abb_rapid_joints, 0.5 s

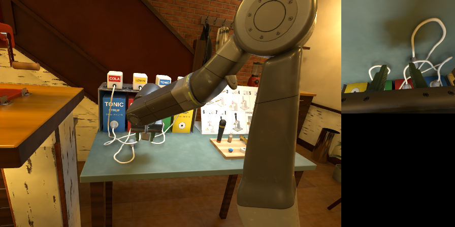R joints -33 22 99 -31 40 63, 549 159 80, 49 -8 -87, 17 99 0, 44. Torso joints 323. Base. Camera -80 311 411, 88 -35 -32, -33 -94 11
MoveAbsJ [-32.7,21.7,99.2,-31.5,40.3,63.3], vmax, fine, tool0;
g_MoveTo 44.0;
Set_torso [323.4];
Set_base [0.0,0.0,0.0];

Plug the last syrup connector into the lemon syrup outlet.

MoveAbsJ [-33.3,29.3,98.3,-33.6,31.1,60.8], vmax, fine, tool0;
Set_base [-0.1,0.0,0.0];
